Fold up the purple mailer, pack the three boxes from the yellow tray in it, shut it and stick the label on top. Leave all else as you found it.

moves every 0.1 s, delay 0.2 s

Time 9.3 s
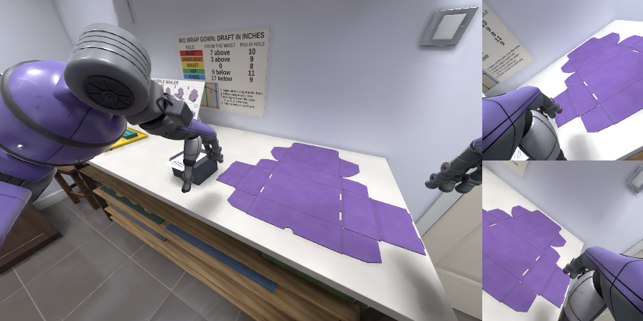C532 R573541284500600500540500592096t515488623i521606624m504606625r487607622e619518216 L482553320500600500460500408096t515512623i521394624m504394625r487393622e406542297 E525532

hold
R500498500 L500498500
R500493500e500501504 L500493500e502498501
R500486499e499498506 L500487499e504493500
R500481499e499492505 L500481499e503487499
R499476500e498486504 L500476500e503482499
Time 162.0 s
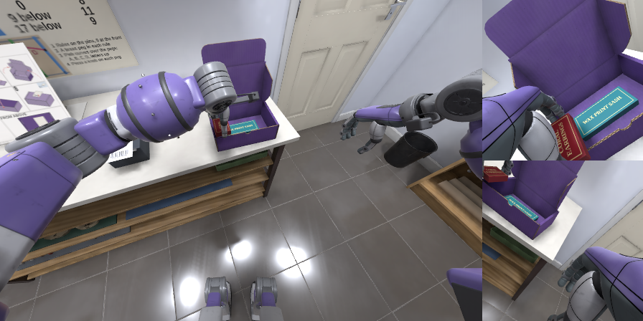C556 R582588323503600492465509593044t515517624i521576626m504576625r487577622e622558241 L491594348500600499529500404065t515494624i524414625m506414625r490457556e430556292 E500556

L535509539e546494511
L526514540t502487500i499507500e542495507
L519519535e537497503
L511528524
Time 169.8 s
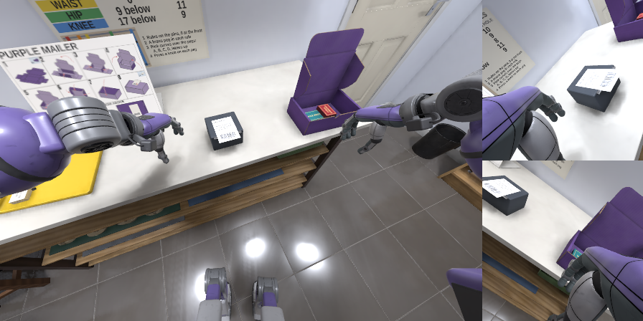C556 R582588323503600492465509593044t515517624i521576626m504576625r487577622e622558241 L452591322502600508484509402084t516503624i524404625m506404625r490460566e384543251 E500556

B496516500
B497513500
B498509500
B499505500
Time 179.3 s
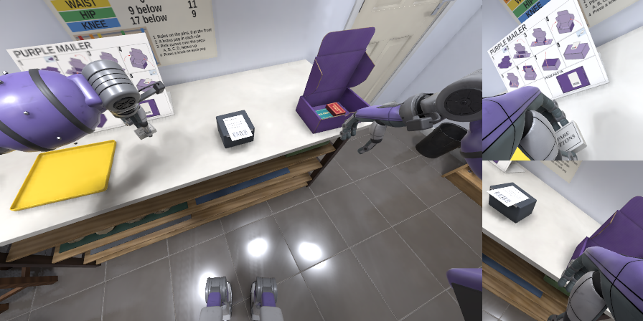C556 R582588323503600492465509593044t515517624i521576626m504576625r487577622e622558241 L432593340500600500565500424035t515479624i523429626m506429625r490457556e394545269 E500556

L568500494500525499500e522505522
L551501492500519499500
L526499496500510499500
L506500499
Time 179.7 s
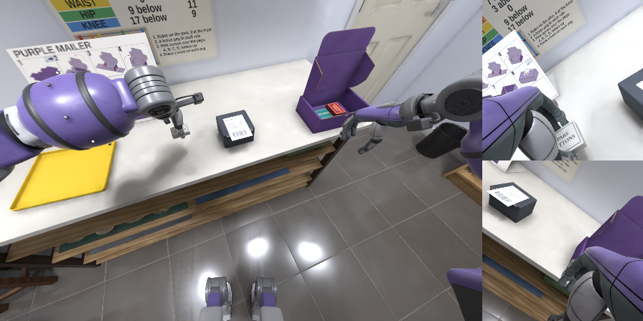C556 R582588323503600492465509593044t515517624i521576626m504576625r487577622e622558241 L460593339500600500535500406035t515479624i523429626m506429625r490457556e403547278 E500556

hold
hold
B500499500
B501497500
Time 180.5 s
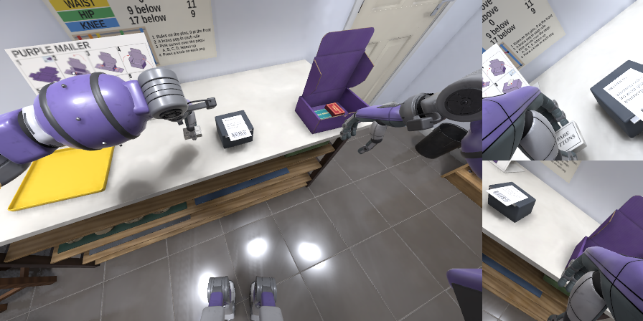C556 R582588323503600492465509593044t515517624i521576626m504576625r487577622e622558241 L463593338501600500530500405035t515479624i523429626m506429625r490457556e404547279 E500556

B505479500
B505476500
B506474500
Lt500488498i500506499 B507471500
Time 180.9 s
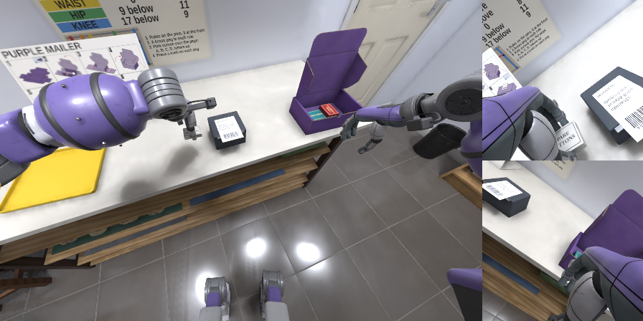C556 R582588323503600492465509593044t515517624i521576626m504576625r487577622e622558241 L463593338501600500530500405035t515479624i523429626m506429625r490457556e404547278 E500556

B508468500
B508467500
B508465501
B508463501
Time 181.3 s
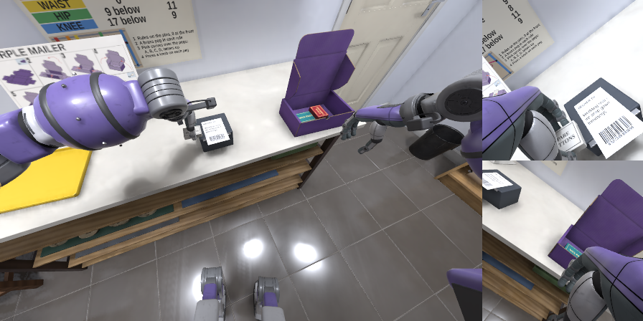C556 R582588323503600492465509593044t515517624i521576626m504576625r487577622e622558241 L463593338500600500530500405035t515479624i524429626m506429625r490457556e403547278 E500556

B509461500
B510460500
B510460500
B509460500
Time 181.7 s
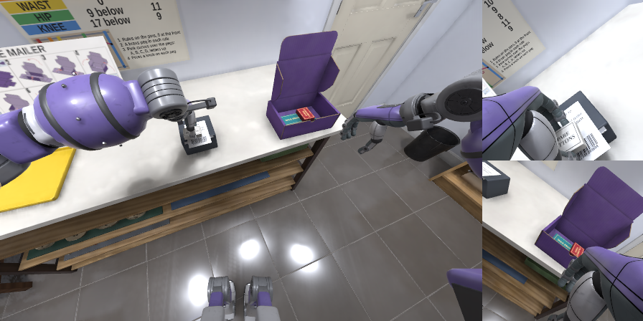C556 R582588323503600492465509593044t515517624i521576626m504576625r487577622e622558241 L463593339500600500530500405035t515479624i524429626m506429625r490457556e403547279 E500556

B509459500
B509460500
B510459500
B509460500
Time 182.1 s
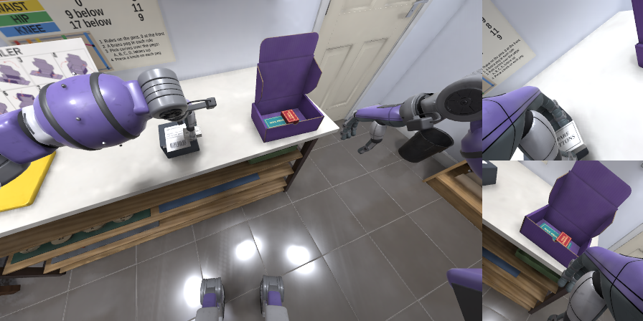C556 R582588323503600492465509593044t515517624i521576626m504576625r487577622e620558241 L463593339500600500530500405035t515479624i524429626m506429625r490457556e401547278 E500556

B509462501
B509463501
B508466500
B507469500
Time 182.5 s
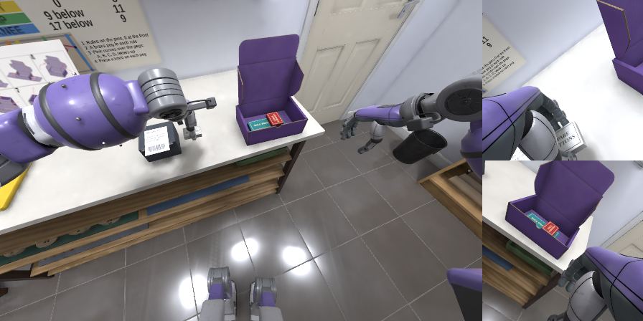C556 R582588323503600492465509593044t515517624i521576626m504576625r487577622e622558241 L463593339500600500530500405035t515479624i524429626m506429625r490457556e403547279 E500556

B507470500
B506472500
B506475500
B505478500
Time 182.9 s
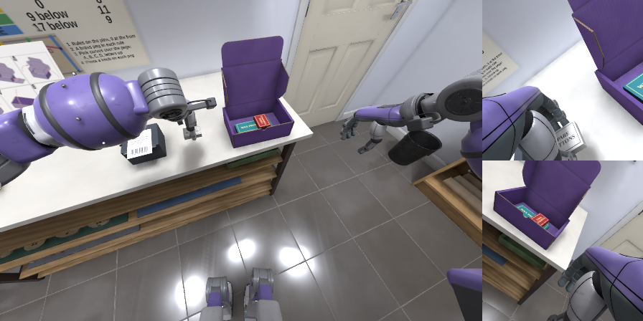C556 R582588323503600492465509593044t515517624i521576626m504576625r487577622e622558241 L463593338500600500530500405035t515479624i524429626m506429625r490457556e403547279 E500556

Lt502488498 B505482500
B503485500
B503488500
B502492500
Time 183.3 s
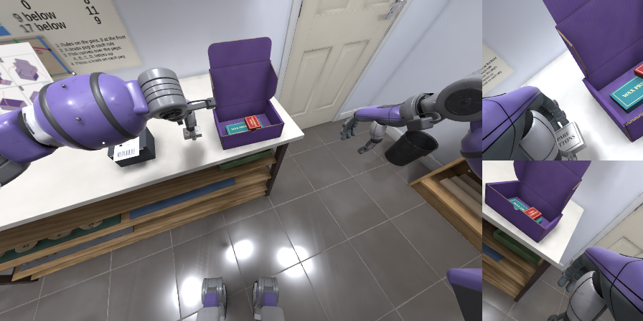C556 R582588323503600492465509593044t515517624i521576626m504576625r487577622e622558241 L463593338500600500530500405035t515479624i524429626m506429625r490457556e403547278 E500556

B501496500
hold
hold
hold
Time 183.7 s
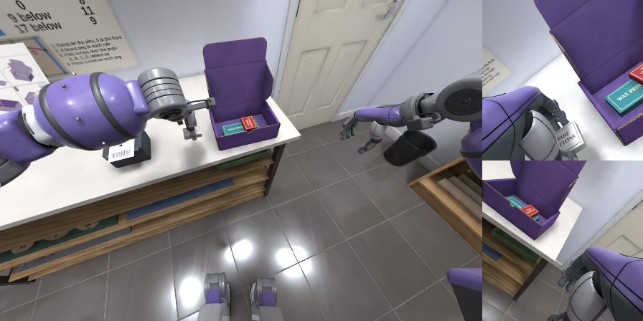C556 R582588323503600492465509593044t515517624i521576626m504576625r487577622e622558241 L463593338500600500530500405035t516479624i524429626m506429625r490457556e403547278 E500556

hold
L519501507
L538502513
L549502517
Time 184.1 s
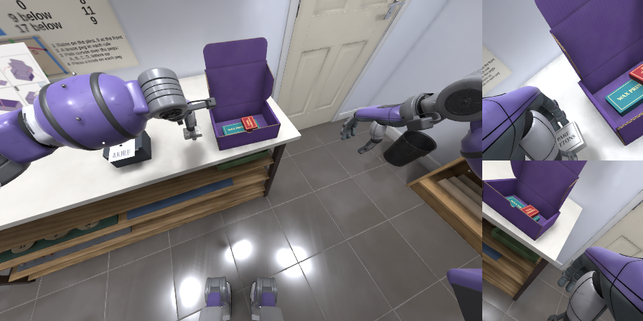C556 R582588323503600492465509593044t515517624i521576626m504576625r487577622e622558241 L465593340500600500530500405035t516479624i524429626m506429625r490457556e406548280 E500556

L548502517e544503526
L545502518e543500523
L539503520
L528506529
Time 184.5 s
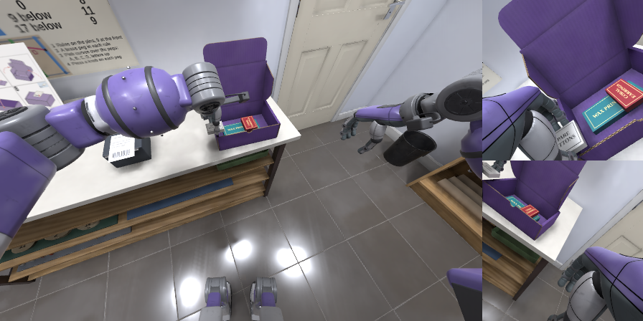C556 R582588323503600492465509593044t515517624i521576626m504576625r487577622e622558241 L484594347500600499530499405035t516479624i524429626m506429625r490457556e423550291 E500556

L513511536
L503518535
L499525527
L498531517
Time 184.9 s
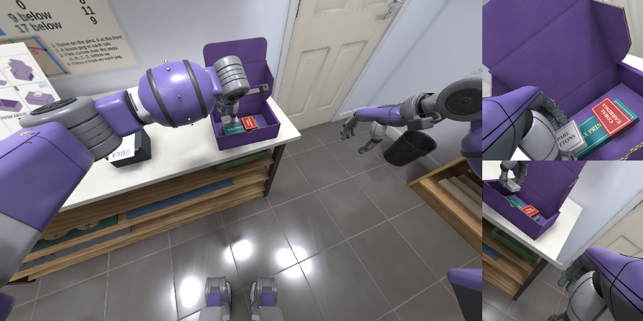C556 R582588323503600492465509593044t515517624i521576626m504576625r487577622e622558241 L492600362500600499530499405035t516479624i524429626m506429625r490457556e435551296 E500556

L499531507e506510497
L499528502
L499519501
L499512499
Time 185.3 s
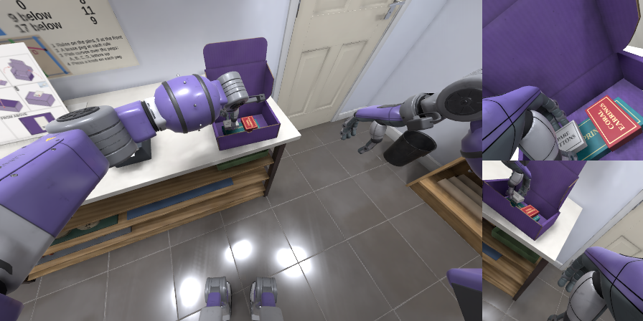C556 R582588323503600492465509593044t515517624i521576626m504576625r487577622e622558241 L492611365500600500530500405035t516479624i524429626m506429625r490457556e439555295 E500556

hold
hold
hold
Lt500494499i500503499m500503499
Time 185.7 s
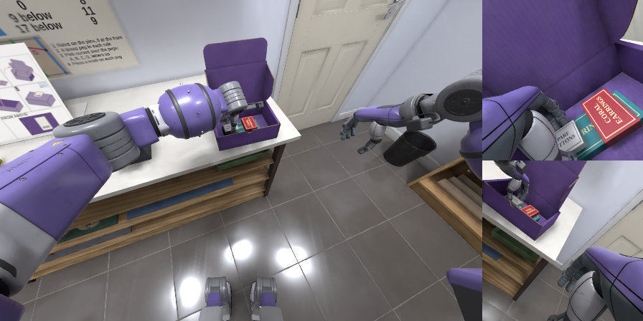C556 R582588323503600492465509593044t515517624i521576626m504576625r487577622e622558241 L492614365500600500530500405035t516479624i524429626m506429625r490457556e439557294 E500556

Lt500499500i500501500m500501500
Lt500501500i500499500m500499500
Lt500501500i500498500m500498500
Lt500502500i500497500m500497500
Lt500502500i500497500m500497500
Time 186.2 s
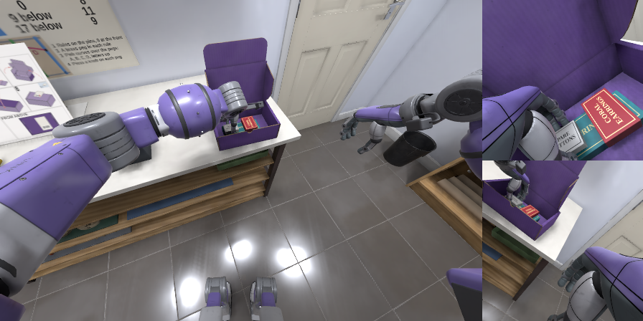C556 R582588323503600492465509593044t515517624i521576626m504576625r487577622e622558241 L492614365500600500530500405039t515481624i524428626m506428625r490457556e439557294 E500556

Lt500506500i500493500m500494500r500501504
Lt500503500r500502506
Li499496500r500502508
hold
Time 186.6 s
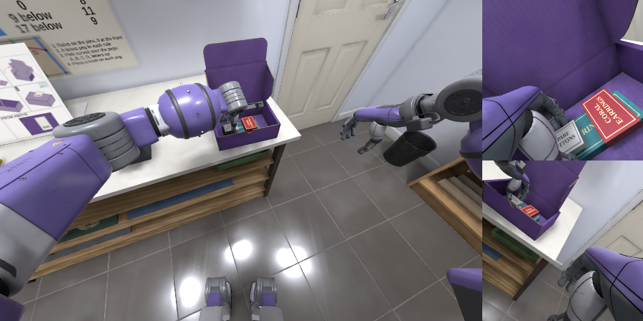C556 R582588323503600492465509593044t515517624i521576626m504576625r487577622e622558241 L492614365500600500530500405047t515485625i524423626m506423625r490458558e439557294 E500556

Lr500501504
Li500501500
hold
Lr500500501
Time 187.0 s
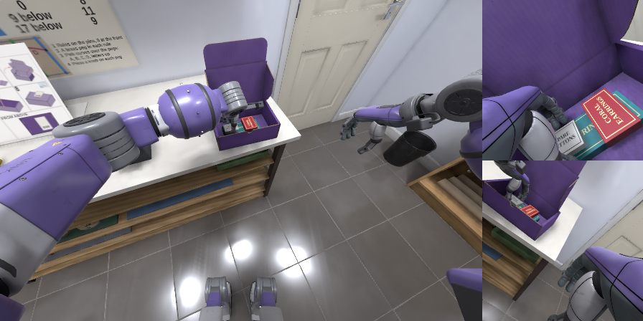C556 R582588323503600492465509593044t515517624i521576626m504576625r487577622e622558241 L492614365500600500530500405050t515485624i524421626m506421625r490460565e439557294 E500556

L500497500
L500491500
L500481499
L501471497
L500466487
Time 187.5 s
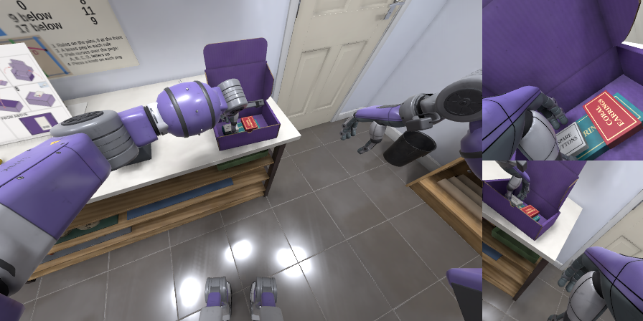C556 R582588323503600492465509593044t515517624i521576626m504576625r487577622e622558241 L492610365500600500530500405050t515485624i524421626m506421625r490460566e438555295 E500556

L500468473e482488500
L494475463e476491497
L484482460e469495492
L468487463499501501500e459498484
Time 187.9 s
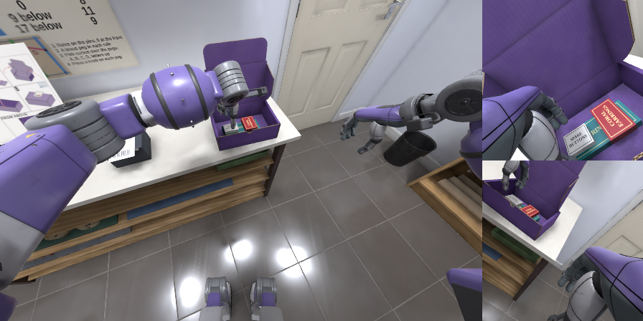C556 R582588323503600492465509593044t515517624i521576626m504576625r487577622e622558241 L490596353500600501530500405050t515485624i524421626m506421625r490460566e432550294 E500556

L453493468499502501500e449496476
L442496472498506500500e440492467
L437496474497512500500e435487457
L435495476497517500500e438483449
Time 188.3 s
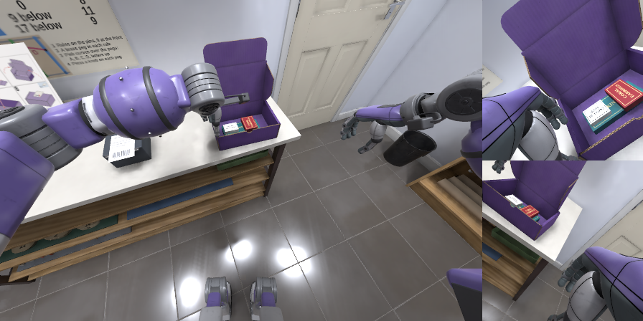C556 R582588323503600492465509593044t515517624i521576626m504576625r487577622e622558241 L474593341500600500526500404050t515485624i524421626m506421625r490460566e412549285 E500556

L437494478497520500500e444479443
L437494479496522500500
L437493479496523500500
L438494479496522500500
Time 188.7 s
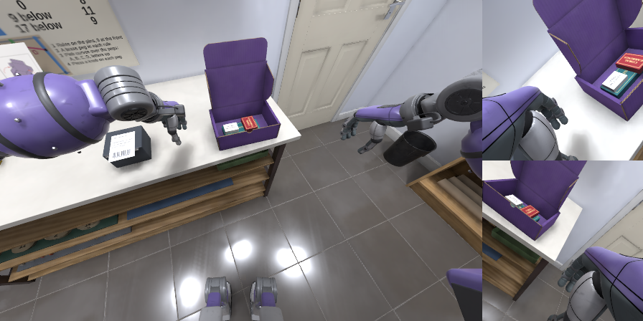C556 R582588323503600492465509593044t515517624i521576626m504576625r487577622e622558241 L448591331499600496499496400050t515485624i524421626m506421625r490460566e388541261 E500556

L436493479497522500500
L450495483498518500500
L475497492
hold
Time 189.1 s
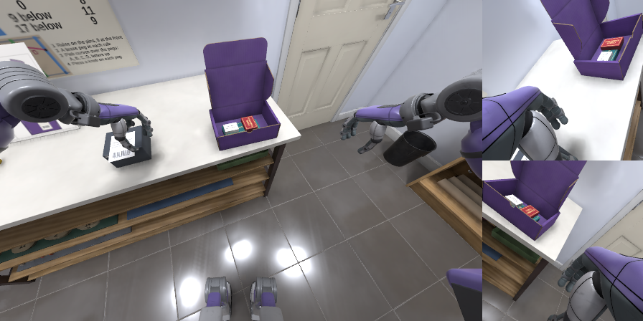C556 R582588323503600492465509593044t515517624i521576626m504576625r487577622e622558241 L424588322498600493470492405050t515485624i524421626m506421625r490460566e379532239 E500556

hold
hold
R491476512511503503500t500506500i500493500m500494500r500494500
R483453525522506505500t500511500i500488500m500488500r500488500
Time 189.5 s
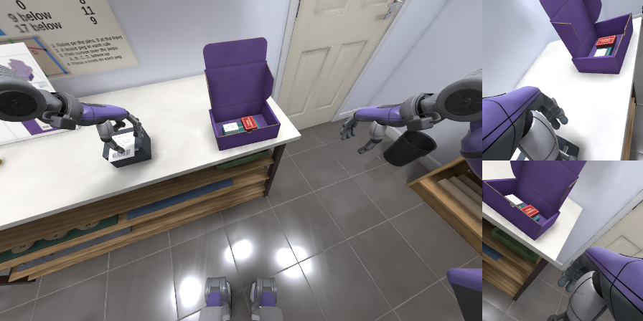C556 R582588323503600492465509593044t515517624i521576626m504576625r487577622e622558241 L422588322497600492468492406050t515485624i524421626m506421625r490460566e378531238 E500556

R479440531528507507500t500512500i500486500m500488500r500487500
R479443531528506507500t500511500i500493500m500489500r500489500
R478442532528507507500t500506500i500494499 L500500500
R479444531528507507500
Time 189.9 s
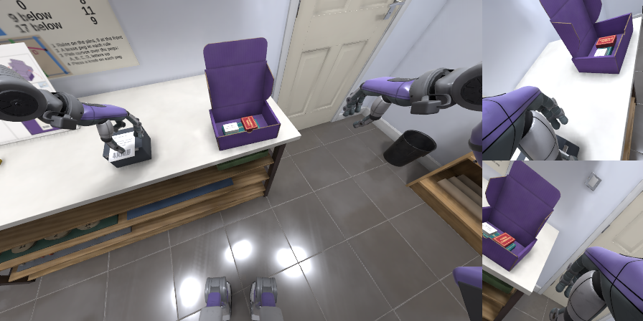C556 R573563338494595531475469592017t515531624i521563626m504562626r487562622e620561245 L422588322497600492468492406050t515485624i524421626m506421625r490460566e379532238 E500556

R478444532528507507500t500499500i500498500
R479447530527506507500t500505498i499496499m500497499
R487467519517504504500t500502500i500499500m500499500
R495488507t500505499i500498499m500498499
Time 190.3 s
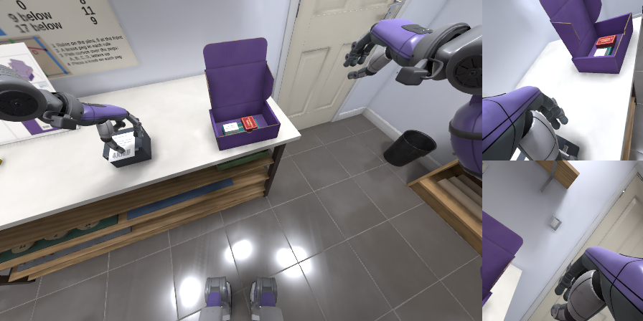C556 R565542350490578561487438577012t515532624i521560625m504559625r487560622e611567257 L422588322497600492468492406050t515485624i524421626m506421625r490460566e379532238 E500556

Rt501509498i500496499m500498499
Rt500500501i500501501m500501500
Ri500502501
hold
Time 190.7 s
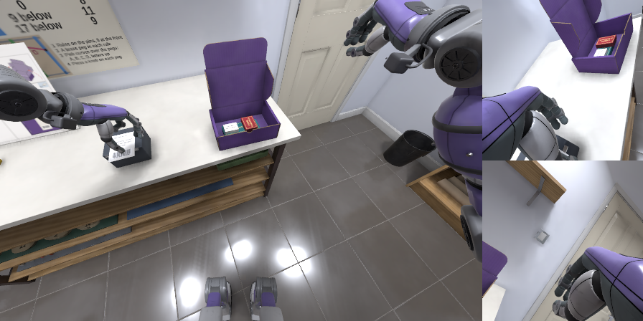C556 R564539352490575566489433574005t516538624i521557625m504558625r487560622e609568259 L422588322497600492468492406050t515485624i524421626m506421625r490460566e379532238 E500556

R500501500
Rt500499500
R500501501
hold
hold
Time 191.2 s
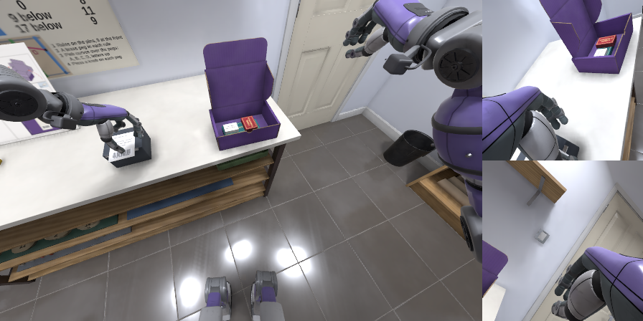C556 R564539352490575566489433574010t515535625i521559625m504559625r487560622e609568259 L422588322497600492468492406050t515485624i524421626m506421625r490460566e379532238 E500556

hold
B500499504
B501494516
B502488534
B503481551
